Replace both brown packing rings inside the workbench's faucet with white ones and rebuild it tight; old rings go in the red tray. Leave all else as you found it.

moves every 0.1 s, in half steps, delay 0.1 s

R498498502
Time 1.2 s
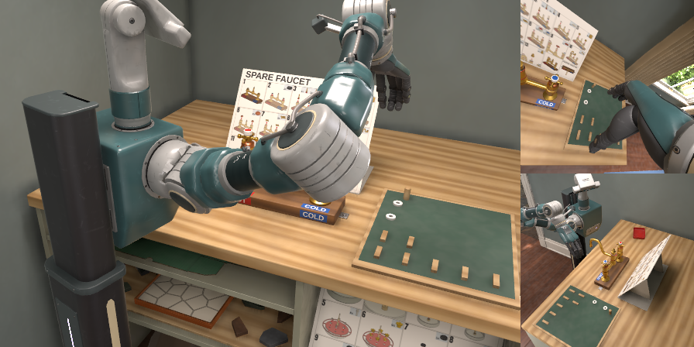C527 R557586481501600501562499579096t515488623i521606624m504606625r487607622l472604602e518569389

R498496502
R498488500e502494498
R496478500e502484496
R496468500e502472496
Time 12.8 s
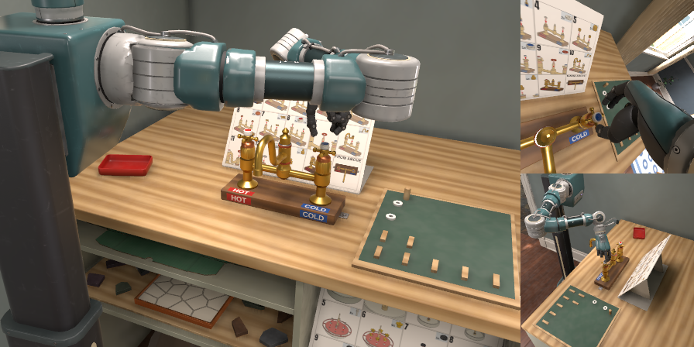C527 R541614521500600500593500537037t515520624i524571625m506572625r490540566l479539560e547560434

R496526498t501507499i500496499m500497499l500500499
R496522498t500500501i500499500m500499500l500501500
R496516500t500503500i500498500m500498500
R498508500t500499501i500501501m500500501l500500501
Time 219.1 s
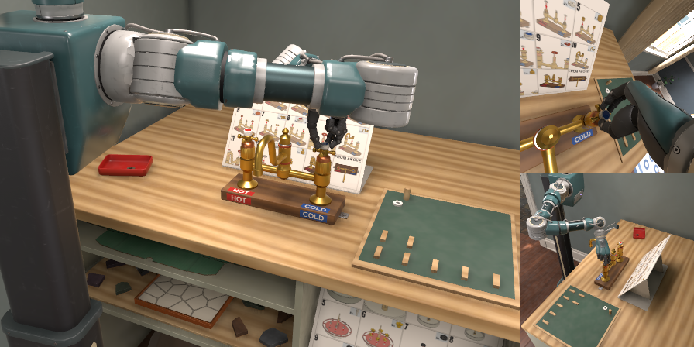C527 R541620521501600500593499537019t514529624i524562625m506564625r490543556l478541551e547563435

Rt501488500i500513500m500515499r500499504l500499503
Ri500511500m500510500r500497505l501498506
Rr500498505l500499504
Rr500500504l500500502
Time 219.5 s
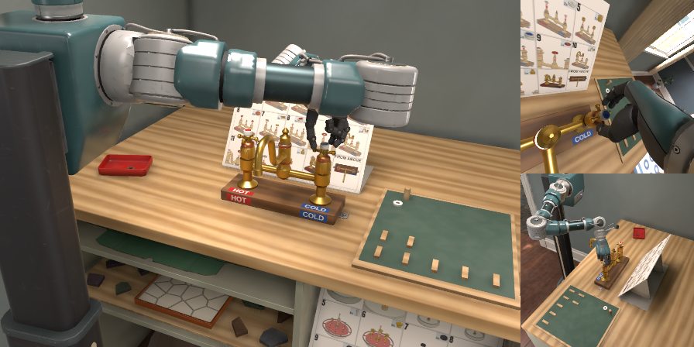C527 R541620521501600500593499537043t515518624i524575625m506577625r490541561l479540555e547563435

Rr500501503l500500502
R496494498r500500502
R496488498i499501500r500500502
R498480500l501500501
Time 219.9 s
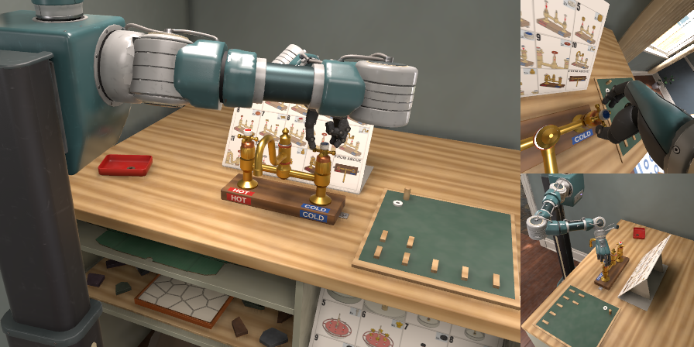C527 R541620521501600500593499537044t515517624i524576625m506577625r490541565l478540558e547563434

R498474500r500500501
R490466503l500500501
R475458507
R452458519
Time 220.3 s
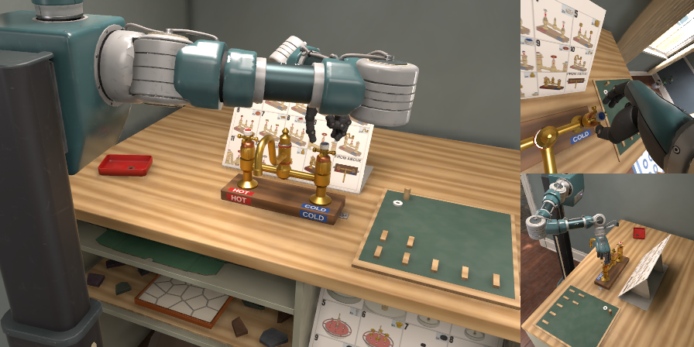C527 R540614521501600500593499537045t515517624i523576625m506577625r490541566l479540559e547562436

R424460530
R403470540
R397480543e486512597
R397490543
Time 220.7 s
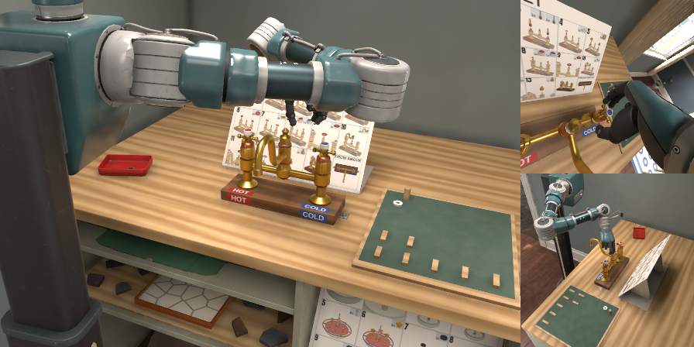C527 R523607528501600500593500537045t515517624i523576625m506577625r490541566l478539559e545565454

R395500541e469506603
R400512538e466490597
R406520536e462474591
R427528527e469472567
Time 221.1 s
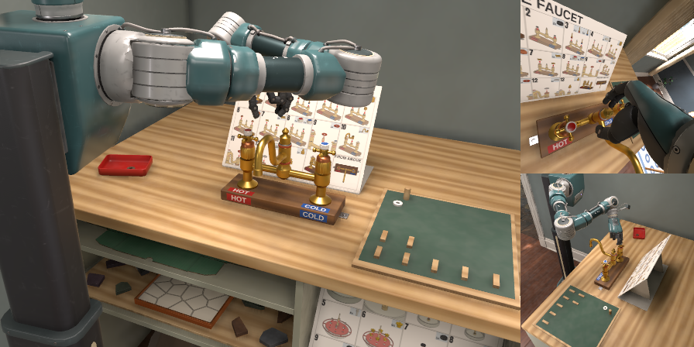C527 R504607536501600500593500537045t515517624i523576625m506577625r490541566l478539559e540565470

R456530516e482478536
R481522504e493490513
R494510499e500496502
hold
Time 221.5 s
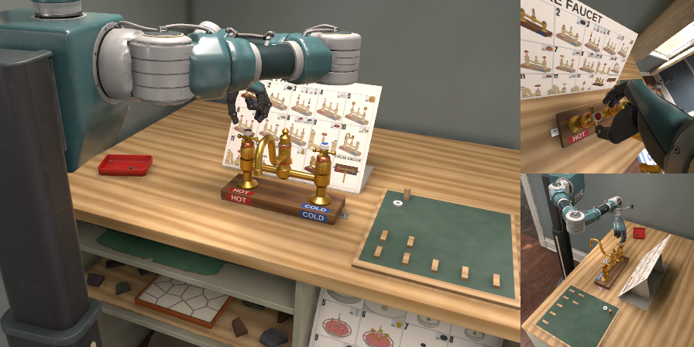C527 R494613541501600500593500537045t515517624i523576625m506577625r490541566l478539559e535561481

hold
hold
R498514500t500505500i500496500m501495500
R498530502
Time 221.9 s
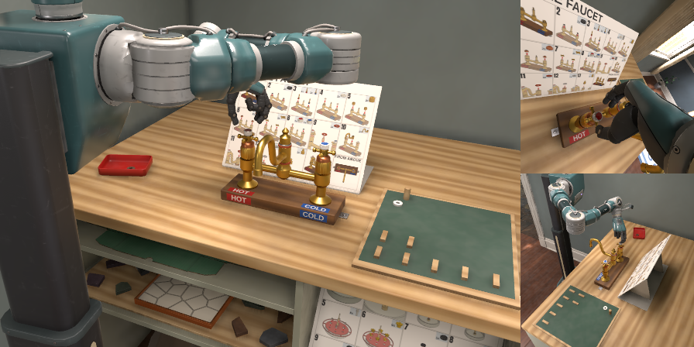C527 R494613541500600500593500537044t515517624i523576625m506577625r490541566l478539559e534561481

R498534502i500496500m500495500
R496528500t500501500i501500500m500499500
R496516498t500507499i500497500m500496499r500500499l501500499
Rt500499500i500501500m500499500r500499500l501500500
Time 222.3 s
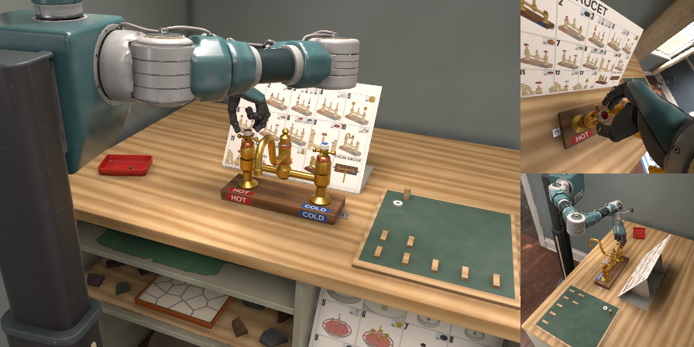C527 R494620541500600499593500537035t515522624i524572625m506571625r490541566l478539559e534564481

Rt500507499i500496500m500496499r500500499
Rt500499500i500499500m500501500r500500501
Rt500505500i500497500m500498500r500500499
R498498498t500501501i500497500m500496501r500500501
Rt500502501i500496501m500496501
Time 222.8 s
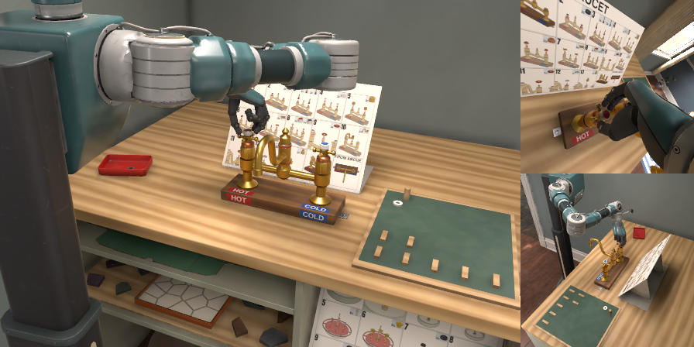C527 R494620541500600500593500537026t515527624i524569625m506568625r490540566l479539559e534564481

R498498498t500503500i500496500m500495500
R498500498t500504500i500495500m500494500
Rt500504500i500494500m500494500
Rt500504500i500495500m500500499
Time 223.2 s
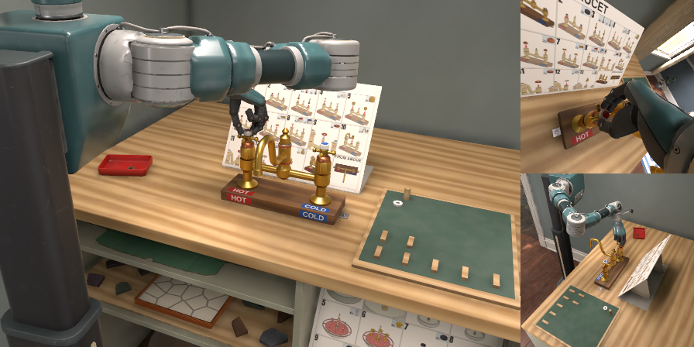C527 R494620541500600500593500537019t515530624i524564626m506563626r490540566l479539559e534564481

Rt500499500i500494500m500501499
Rt500502499i500498499m500497499
Rt500511497i499494498m499491498r500500498l500500499
Rt501518494i498492496m499489496r500500497l500500497
Rt501519494i498491497m499490496
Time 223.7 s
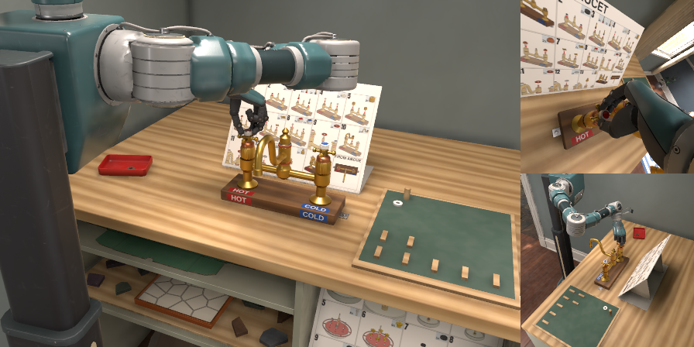C527 R494620541500600500593500537016t515531624i524560626m506562626r490540566l479540559e534564481

Rm500490496r500500497
Rr500500497l501501498
Rt501518494i499491497l501501498
Rt501519494r500500497l500501498
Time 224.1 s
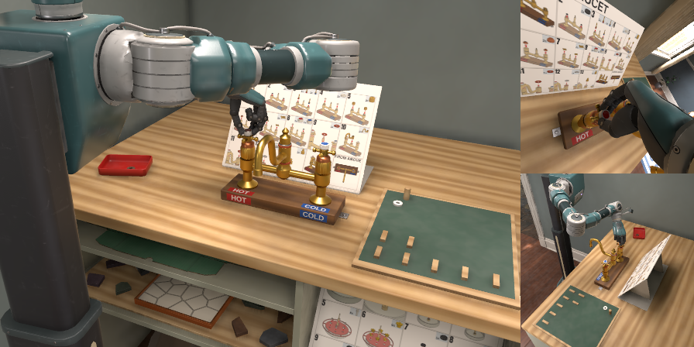C527 R494620541500600500593500537014t516532624i524560625m506561626r490540561l479540555e534564481

Ri498490496m500489495l500500498
Rt501520493r500500497l500500498
Rm499488495l500500498
Rt501521493r500501498
R496496498t501521492i498489496l500501499
R498494498t501522492r499501499l500501499
R498490498t501523491m500487494r499501499
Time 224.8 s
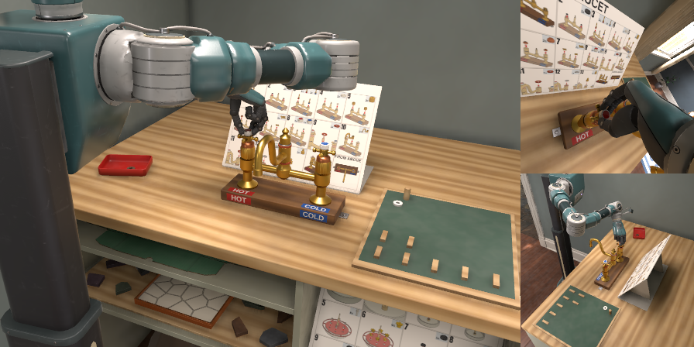C527 R494620541500600500593500537013t516532624i524559625m505561626r491541557l478541552e534564481

R498488498t502524491i498488496
R498486498r500502499
R496488498
R496482500e500482502
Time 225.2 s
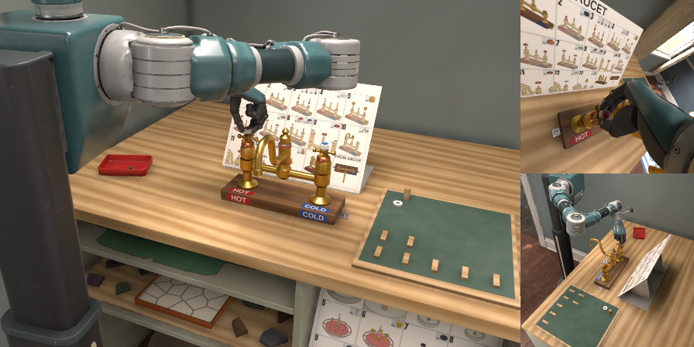C527 R494618541500600500593500537013t515532624i524559625m506561626r490542556l478542551e534563481

R494474501e497472506
R481476512e490468519
R463486524e476468540
R443508540e458480560
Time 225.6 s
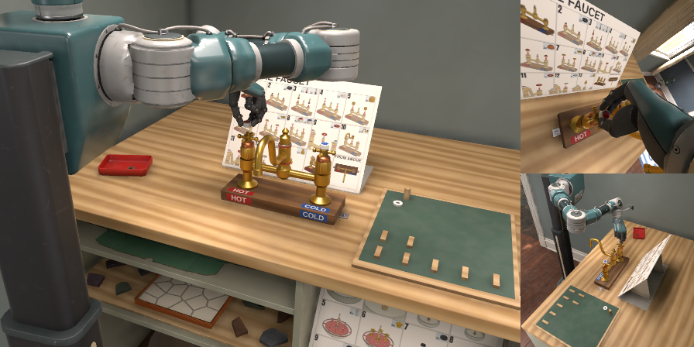C527 R492614543500600500593500537013t515532624i524559625m506561626r490543556l478542551e532556485

R428530553e442500572
R422548558
R422552556
R424556554
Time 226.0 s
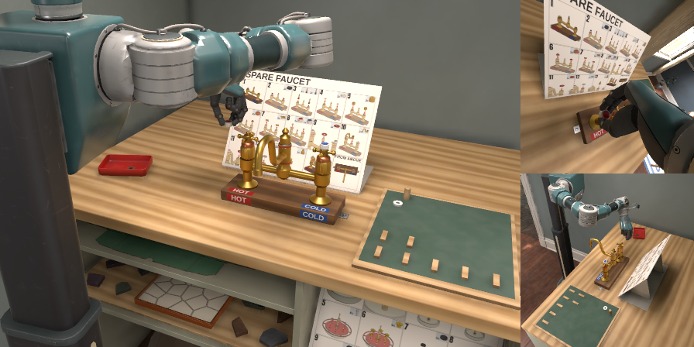C527 R477621554500600499593500537013t515532624i524559625m506561626r490543556l478542551e517560501

R426560553
R428562551e423534548
R428564551
R431568549
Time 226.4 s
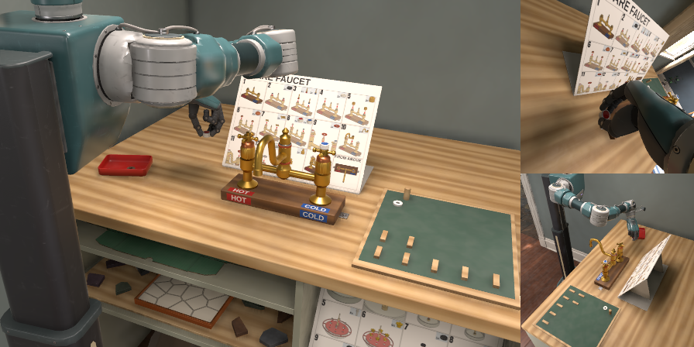C527 R462634566500600499593500536013t515532624i524559625m506561626r490543556l478542551e500568511

R435572545
R446574537
R461572528
R478560514
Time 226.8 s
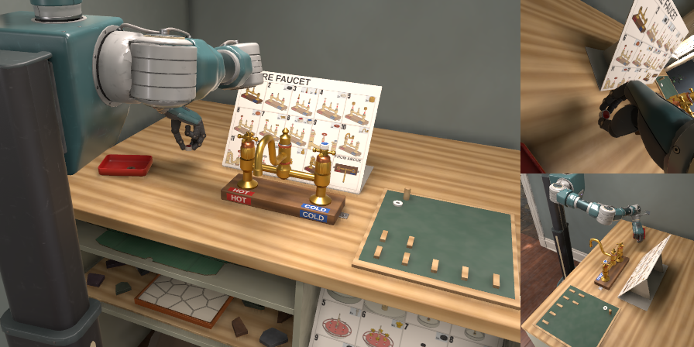C527 R450648575500600499593500536013t515532624i524559625m506561626r490543556l478542551e487576515

R494546503
R500536498
R500532498
R498522498
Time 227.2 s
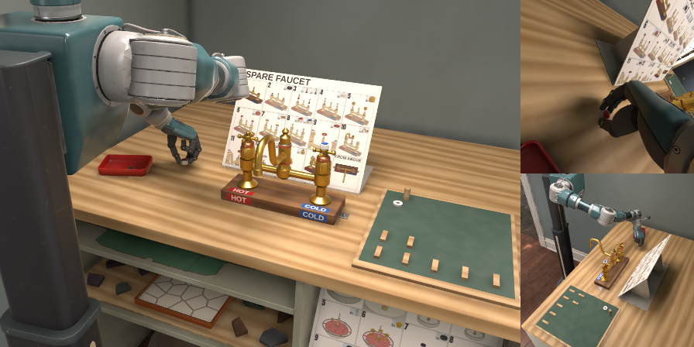C527 R448660577500600499593500536013t515532624i524559625m506561626r490543556l478542551e481584515

R498514498
R498506498502500498500
R498502498
hold
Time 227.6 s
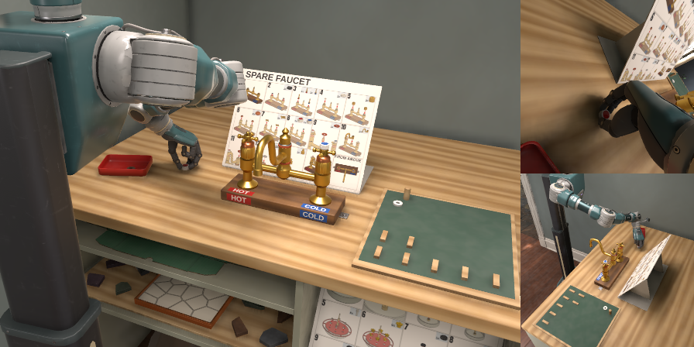C527 R448663577501600500593499536013t515532624i524559625m506561626r490543556l478542551e480585514

hold
hold
hold
R500498498
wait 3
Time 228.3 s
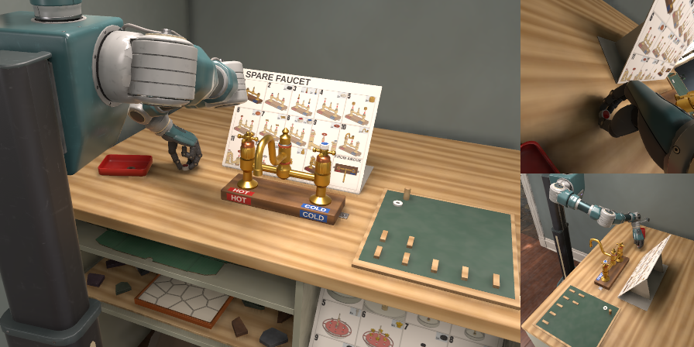C527 R448663577501600500593499536013t515532624i524559625m506561626r490543556l478542551e480585514

R498500498
R498502498
R498504498
R498506498
R498506498
R498504498
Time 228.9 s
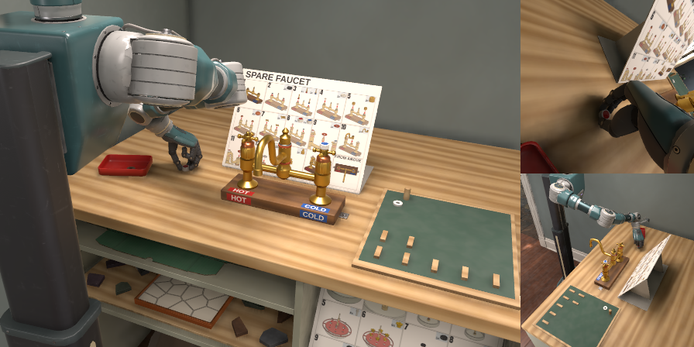C527 R448664576501600500593499536013t515532624i524559625m506561626r490543556l478542551e480586514

R498504500
R498506500
R498498498
hold
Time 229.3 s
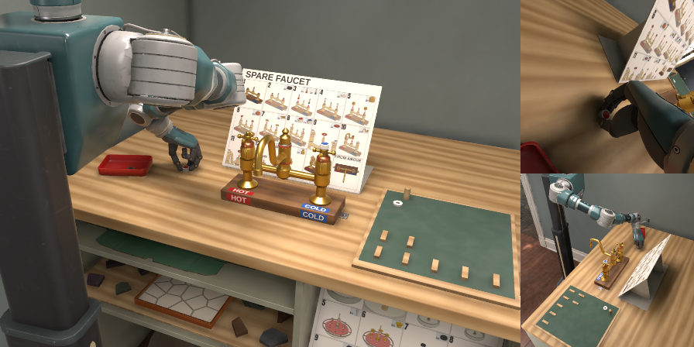C527 R448664577501600500593499537013t515532624i524559625m506561626r490543556l478542551e480586514

hold
hold
hold
hold
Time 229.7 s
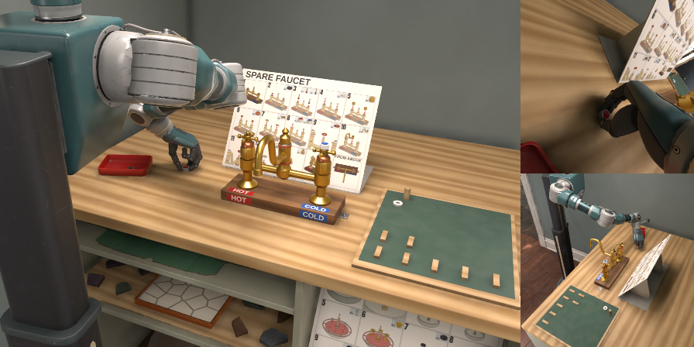C527 R448664577501600500593499536013t515532624i524559625m506561626r490543556l478542551e480586514

Rt501515495i498493497m500492496
Rt500503500i500499500m500498500
Rt500499500i500501500m500501500
Rt500499500i500501500m500501500
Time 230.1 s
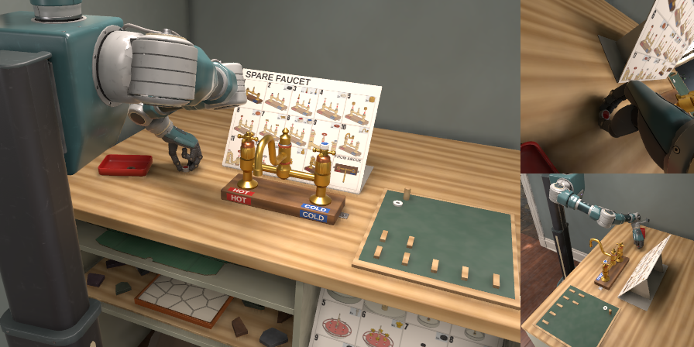C527 R448664577501600500593499536016t515531625i524560626m506562626r490543556l478542551e480586514

Rt500499499i500502499m500502499
Rt500498500i500502500m500502500
Rt500495500i500508500m500506500r500498502l500499502
Ri500506500m500504500r500497504l501497503
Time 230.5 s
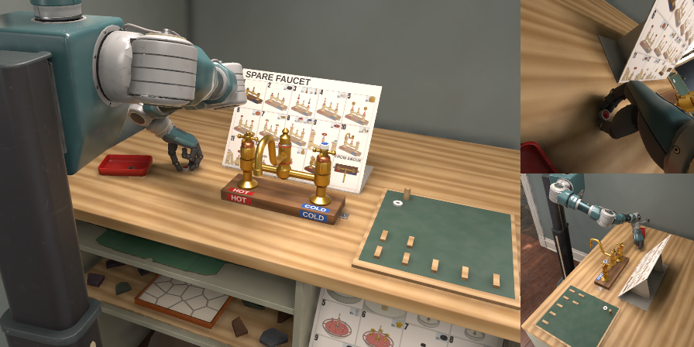C527 R448664577501600500593499536020t515529624i524562625m506565626r490543556l478542551e480586514

Rt500498500r500498506l501498505
Rr500499504l500499503
R498496498l500500502
R498486498r500500502l500500502
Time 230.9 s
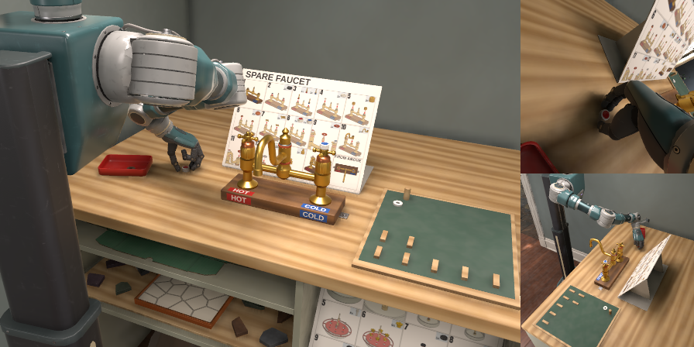C527 R448664577501600500593499537027t515526624i524568625m506568626r490540562l478539556e480586514

R498472498r500500502
R498462500r500500502
R498460500r500500502l500500502
R500466498r500500502
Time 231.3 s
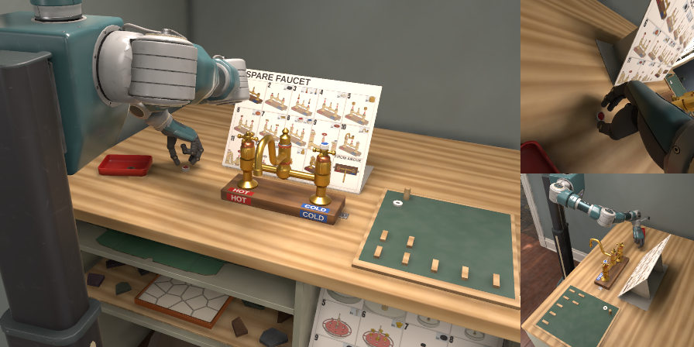C527 R448658577501600500593499537027t515526624i524568625m506568626r490540564l478539558e482583515

R500474498r500500502
R498486498l501500501
hold
hold
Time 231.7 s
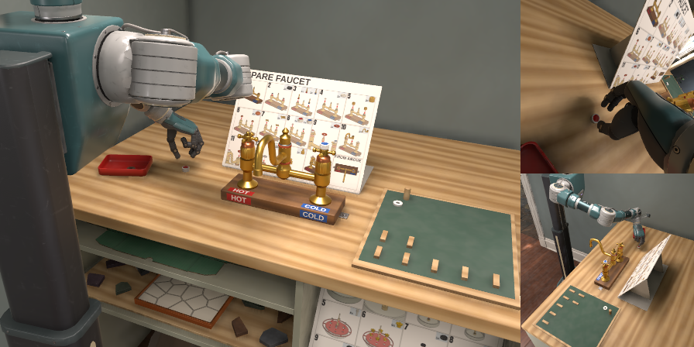C527 R448654576501600500593499536027t515526624i524568625m506568626r490540566l479539560e483581515

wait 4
R496500500
hold
hold
hold
Rt500499500i499501501
Rt500493501i499509502m500493495
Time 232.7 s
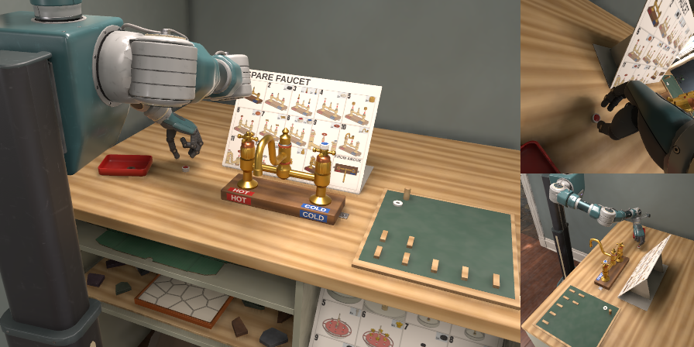C527 R448654577501600500593499537027t515526624i524568625m506568626r490540566l479539560e483581515

Rt500480502i497522502m499481481
Rt500470500i494530499m499479466
Rt501470498i495528497m500485459
Ri494516497m501494470
